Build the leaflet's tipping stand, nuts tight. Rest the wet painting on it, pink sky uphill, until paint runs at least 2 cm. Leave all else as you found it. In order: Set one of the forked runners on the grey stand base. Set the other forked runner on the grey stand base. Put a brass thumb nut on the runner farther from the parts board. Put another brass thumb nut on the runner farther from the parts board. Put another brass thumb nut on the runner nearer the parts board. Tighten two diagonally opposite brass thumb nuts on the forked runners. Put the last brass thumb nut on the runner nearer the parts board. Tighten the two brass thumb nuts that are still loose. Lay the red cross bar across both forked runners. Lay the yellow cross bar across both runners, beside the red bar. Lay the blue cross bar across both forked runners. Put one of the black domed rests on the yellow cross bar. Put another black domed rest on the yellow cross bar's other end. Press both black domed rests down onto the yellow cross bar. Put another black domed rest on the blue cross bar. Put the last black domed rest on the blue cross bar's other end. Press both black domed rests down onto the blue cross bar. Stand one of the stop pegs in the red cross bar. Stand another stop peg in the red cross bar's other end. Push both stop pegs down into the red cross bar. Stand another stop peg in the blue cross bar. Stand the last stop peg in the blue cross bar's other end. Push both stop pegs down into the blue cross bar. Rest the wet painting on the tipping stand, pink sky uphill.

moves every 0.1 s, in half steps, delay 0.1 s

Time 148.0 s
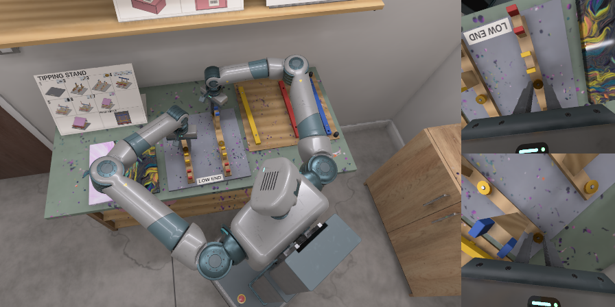C562 R485798462500600500433500574027e569720461 L452797411500600500400500503026e406714341

R500498497500642500500 L501498498500642500500
R500498497500642500500 L501500498500640500500e498520503
R500498497500642500500 L501500498500640500500
R500498497500642500500e491486495 L501500498500640500500
R500498497500642500500 L501500498500642500500
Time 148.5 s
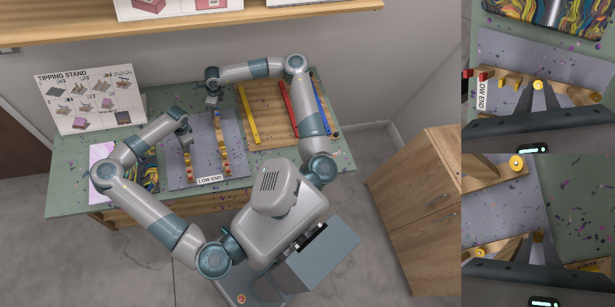C562 R485798461500600500530500595027e569717461 L452797411500600500452500588025e405718341

R498498499500640500500 L500500497500642500500e499520504
R498498499500640500500 L500500497500642500500
R498498499500642500500 L500500497500642500500e499514502
R498498499500642500500e492482494 L500500497500640500500
R498498499500642500500 L501500496500640500500
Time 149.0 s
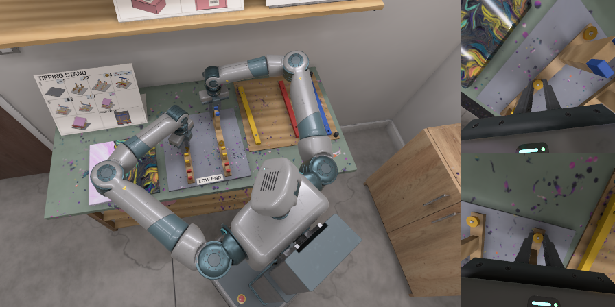C562 R485798461500600499598500522027e568713460 L452797411500600500552500585025e404721341

R500498500501642498500 L501500496500640500500
R501498498501642498500 L501500496500642500500e499514502
R501498498501640498500 L501500496500642500500
R501498498501640498500 L500500497500640500500
R501498498501608498500 L500500497500608500500
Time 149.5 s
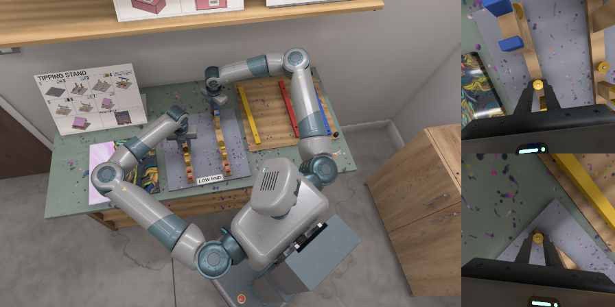C562 R485798461499600500568500426027e568709459 L452797411500600500600500498025e404724341

R501498498501564498500 L500500497500562500500
hold
L500498497500508500500
hold
hold
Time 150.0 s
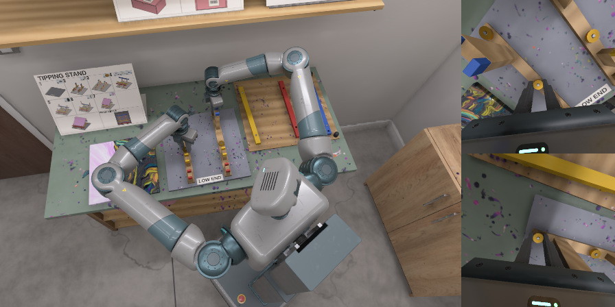C562 R485798461500600500535500406027e567707458 L452797411500600500592500461025e404726341

hold
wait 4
R501498498500500500510 L500498497500500500510
R501498498500500500508
R501498498
hold
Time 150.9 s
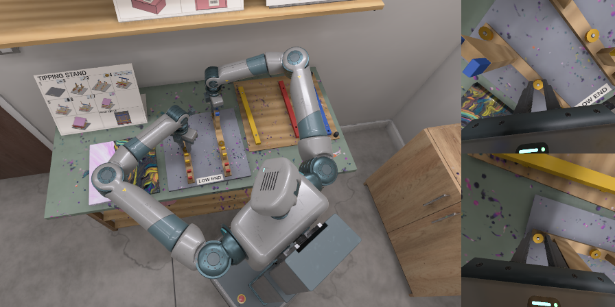C562 R485798462500600500535500406035e567707458 L452797411500600500592500460025e404726341

hold
hold
R501498498500486500500e493502500 L501498498500486500500
R501498498500444500500 L501498498500448500500e502494501
R500498497500400500500 L501500498500408500500
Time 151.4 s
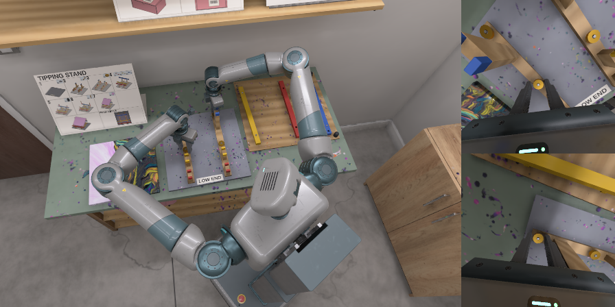C562 R485798462500600500540500408035e567707458 L452797411500600500594500465035e404726341

R501498496500372500500 L500498497500380500500
R500498497500362500500 L501498498500370500500e503490502
R502498497500360500500 L500498497500368500500
R501498498502360501500e501520506 L500498497500368500500
R501498498502360501500 L501498496500368500500
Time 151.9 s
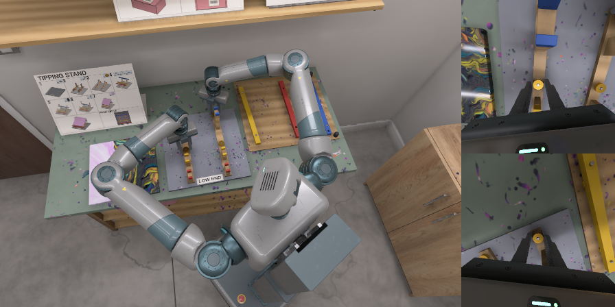C562 R485798462500600500598500478035e568711459 L452798411500600500587500550035e404723341

R500498497500358500500 L501498498500368500500e505486504
R500498497500358500500 L501498498500368500500
R501498498500358500500 L501498498499368502500
R501498498499358502500e499518504 L501498496499368502500e504488501
R501498498500358500500 L501498498500368500500
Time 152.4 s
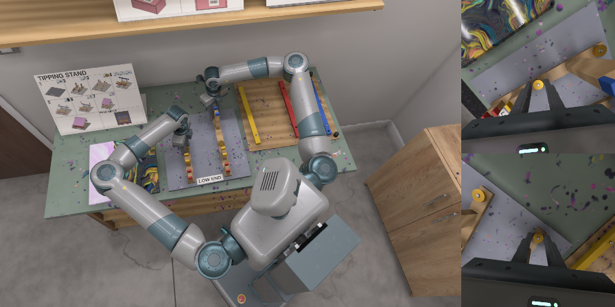C562 R485798461500600500568500574035e569715460 L452798411500600500507500600035e404721341

R501498498500360500500 L500498497500368500500
R500498497500360500500 L500498497500368500500e503486500
R500498497500360500500 L500498497500368500500
R500496497500358500500 L501498498500368500500
R502498497500358500500e499514502 L501498498500368500500e506486505
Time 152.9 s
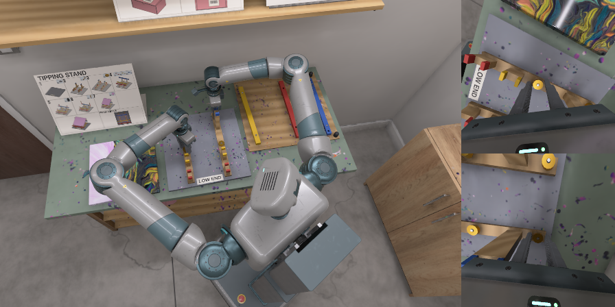C562 R485798462500600500470500596035e569718461 L452798411500600500421500561035e405717341

R501498498499358502500 L500498497500368500500
R501498498500358500500 L500498497500368500500e508478503
R501498498500358500500 L501500496500368500500
R500498497500358500500 L501498498500368500500
R500500497500358500500e496512502 L501498498500366500500e509482505
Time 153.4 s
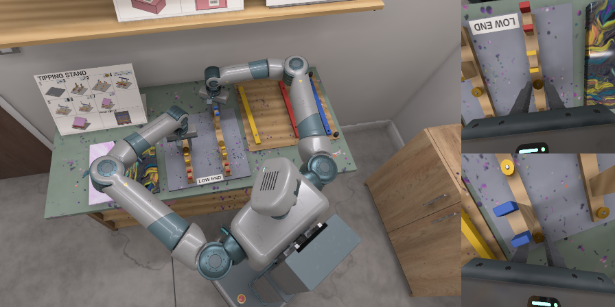C562 R485798462500600500402500521035e570721462 L452798411500600500405500469035e406713341

R500498497500360500500 L501498498500366500500
R501496498500374500500 L500498497500380500500
R501496498500414500500 L500498497500420500500
R501498498 L500498497
hold
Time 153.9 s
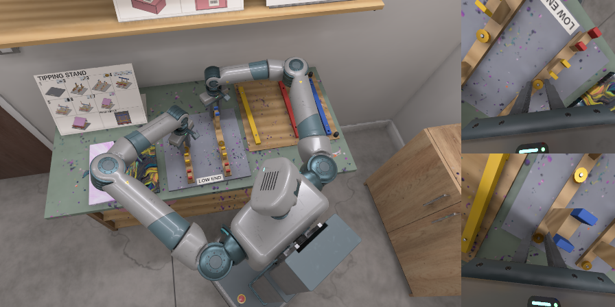C562 R485798462500600500421500439035e570723462 L452798411500600500458500409035e407709341

hold
hold
R500498497500500500465 L501498498500500500465
hold
hold
hold
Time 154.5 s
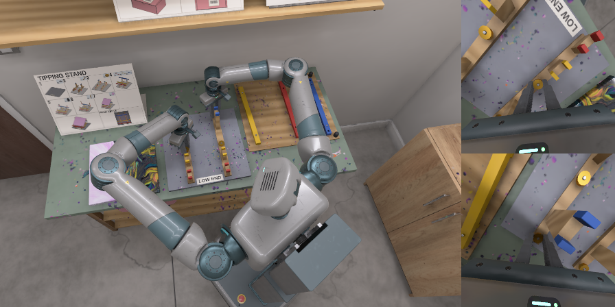C562 R485798461500600500423500437025e570723462 L452798411500600500461500408025e408709342

R501498498500502500500 L501498496500502500500
R501498498500534500500 L500498497500532500500e498504499
R501498498500580500500 L500498497500576500500
R501498498500616500500e494490498 L500498497500614500500
R501498498500634500500 L500498497500632500500
R502498497501640498500 L500498497500638500500e493524500
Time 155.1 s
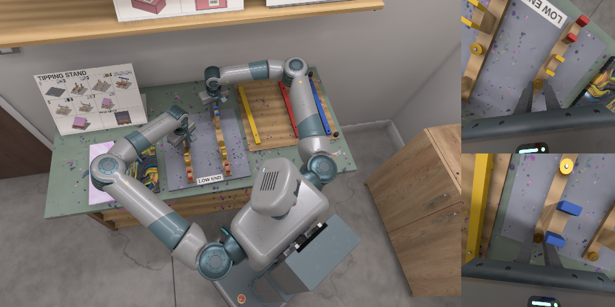C562 R485798461500600500405500468025e570723462 L452798411500600500431500427025e407711341

R502498497501644498500 L500498497500638500500
R502498497501644498500 L500498497500638500500
R502498497501642498500e492486497 L500498497500638500500e494522501
R502498497501642498500 L500498497500640500500
R502498497498642499500 L500498497500640500500
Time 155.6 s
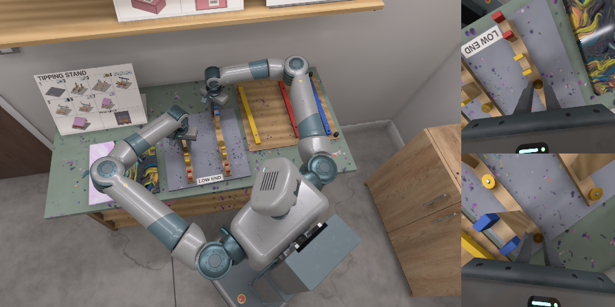C562 R485798461500600500425500566025e570720462 L452798411500600500402500521025e406715341

R502498497498642499500 L500498497500638500500e498520503
R502498497498642499500 L500498497500638500500
R501498496498642499500e491484495 L500498497498638499500
R501498496498642499500 L500498497498640499500
R501498496498642499500 L500498497500640500500e497516500
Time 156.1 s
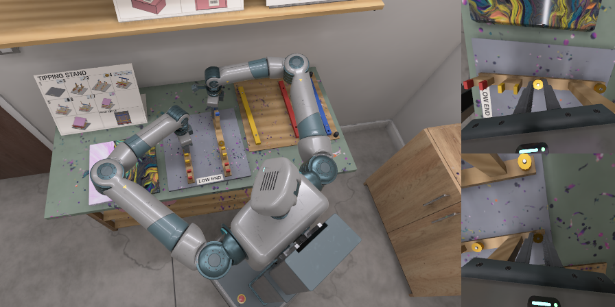C562 R485798461500600500520500598025e569717461 L452798411500600500467500594025e405719341

R500498497498642499500 L500498497500640500500
R500498497498642499500 L500498497500638500500
R500498497500642500500e489482494 L500498497500638500500e499516502
R500498497501642498500 L500498497500638500500
R500498497501642498500 L500498497500640500500
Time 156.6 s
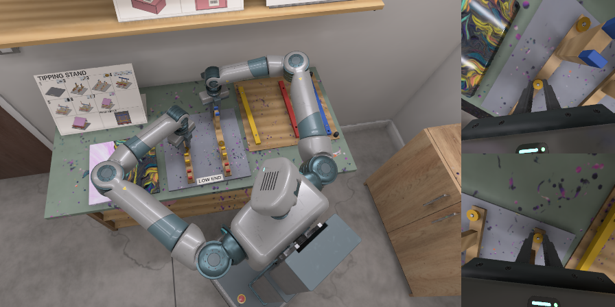C562 R485798461500600500595501531025e569713460 L452798411500600500564500577025e404723341

R500498497500642500500 L500498497500638500500e500512503
R500498497498610499500 L500498497500606500500
R501498498500566500500 L501498498500564500500
hold
hold
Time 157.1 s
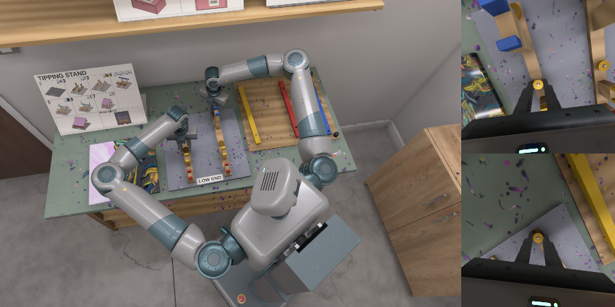C562 R485798461500600500585500448026e568710459 L452798411500600500600500503027e404724341

L501498496
hold
R501496498500502500510 L501498496500502500510
hold
hold
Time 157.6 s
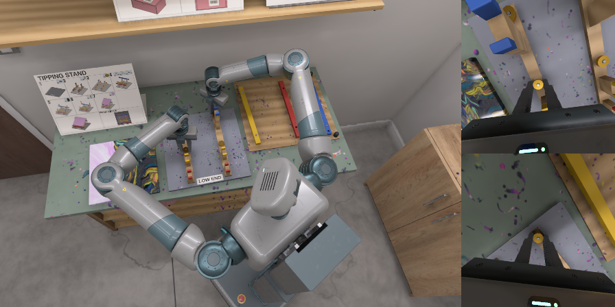C562 R485798461500600500583500445036e568710459 L452798411500600500600500499037e404725341

R500498497
R500496497 L501494498
R500486497 L501484498
R504474498 L495470496500494500500
R519470502500496500500 L479458489500478500500
R540472503500490500500 L457448480500458500500
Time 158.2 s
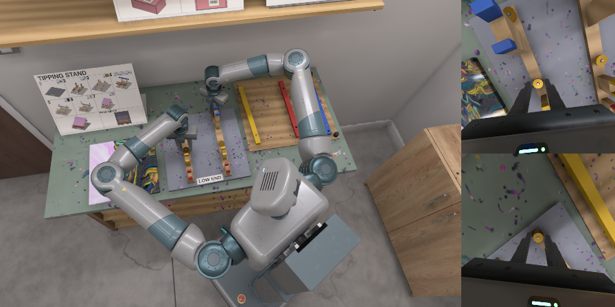C562 R485796462500600500583500444036e568709459 L452796411500600500600500499037e404723341

R573478511500482500500 L434444467500434500500
R599482516500478500500e592496505 L418442459500414500500e467464434
R620488521500474500500 L407446454500404500500e466464426
R630492522500470500500 L403448453500400500500e469466426
R633494521501468498500 L403452453500398500500e472472425
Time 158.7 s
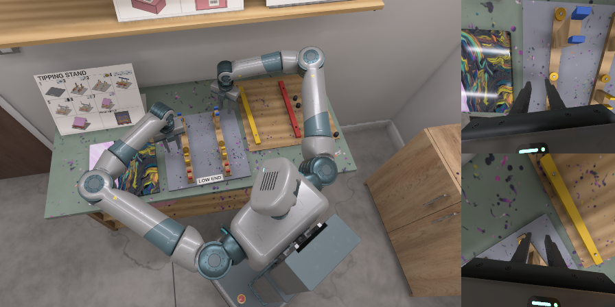C562 R500792464499600500589501455036e584707460 L438784405500600500589500546037e398716329

R633498521500468497500 L401454454499398502500e477476432
R634498522500470497500 L401456454499398502500e480478434
R634500522498470499500 L403458453499398502500e483480437
R634500522500470500500 L403460453500398500500e485482438
R634500522500470500500 L403462453500398500500e488482443
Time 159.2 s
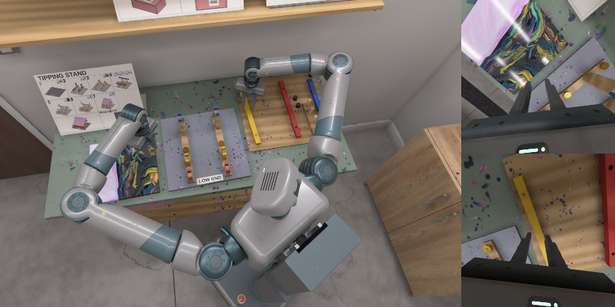C562 R529792469500600500597500477036e613712457 L417775395500600500532500595037e393711313

R633502521501470498500 L401464452500400500500e490484447
R633502521501468498500 L401466452499400502500e492486451
R633506521501468498500 L401468452499398502500e494488455
R631506523500470497500 L403472453499400502500e495490461
R623508521500472497500 L409474458499406502500e497492465
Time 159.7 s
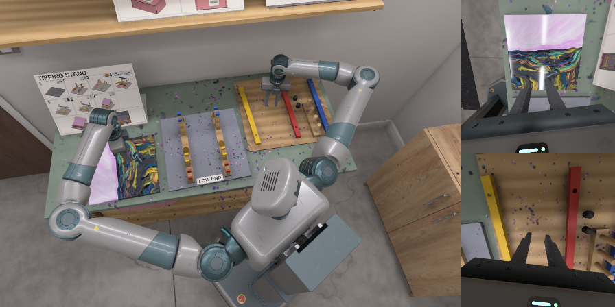C562 R558792475499600500600501500036e639721447 L396768386501600500458500591037e390707301

R608508517500476497500 L419480461499418502500e498494473
R579510513501482498500 L439488471500438500500e499496482
R552510507500488500500 L460494480500458500500
R526506502 L479498489
hold
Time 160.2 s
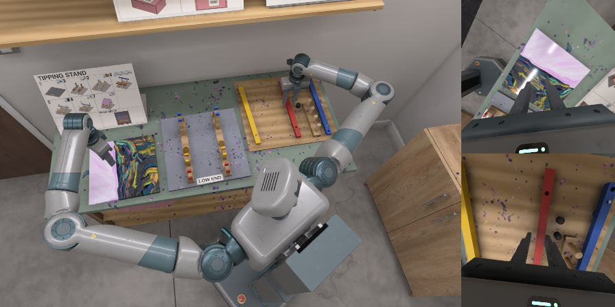C562 R578795478499600500599501516036e653730437 L380764379501600500416501555037e389706294

L498500496500498503500
R501496498501500498500
hold
L500498497500500500500
R498502499
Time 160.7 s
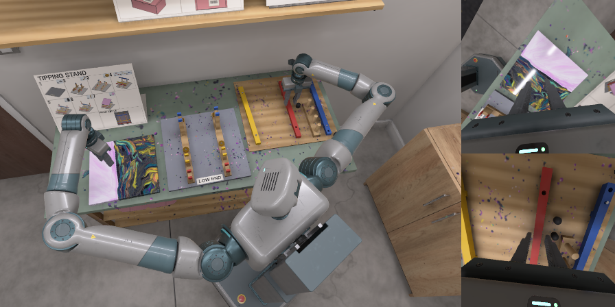C562 R580795479500600500598500517036e654731437 L379764378500600500414500551037e389706294

R497510498
R497524498
R500534497
R500536497
R500530497
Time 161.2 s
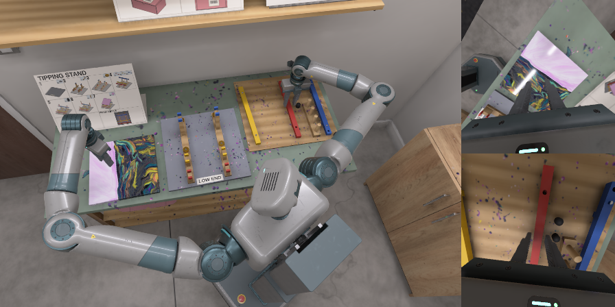C562 R580799479500600500598500517036e654731437 L379764378500600500414500551037e389706294

R500518497
hold
hold
R501498498500500500464
hold
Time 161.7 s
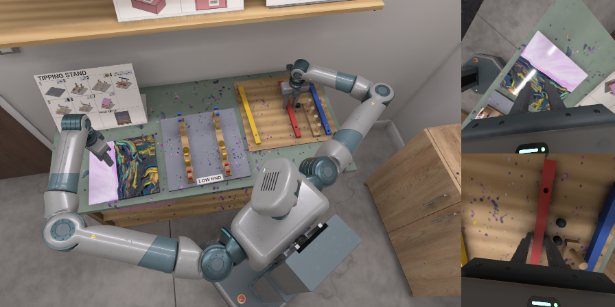C562 R579803479500600500598500517036e654732437 L379764378500600500414500551037e389706294

hold
hold
R500498497
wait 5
R498498496
hold
hold
hold
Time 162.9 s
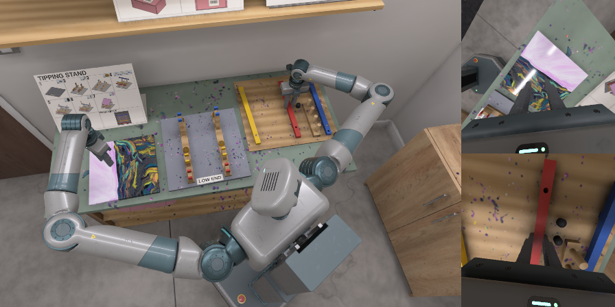C562 R579803479500600500598500517023e654732437 L379764378500600500414500551037e389706294

R501486498
R501470498
R500442500
R498422499
R500424497
R500440497
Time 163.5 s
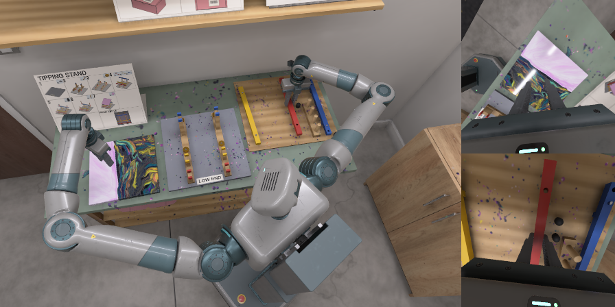C562 R579796479500600500598500517023e654731437 L379764378500600500414500551037e389706294

R500464497
hold
hold
hold
R500484497
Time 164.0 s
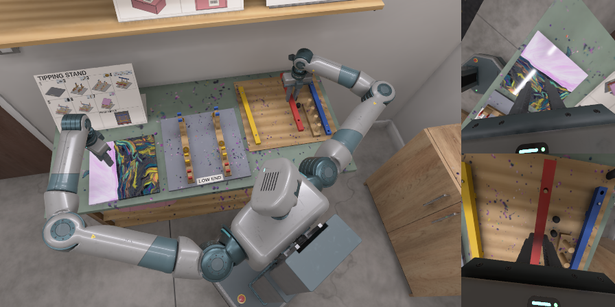C562 R579788479500600500598500517023e653729438 L379764378500600500414500551037e389706294

R498468493500498500500
R483440482500492500500
R468420466500484500500e476462515
R446412446500476500500
R429416428500468500500
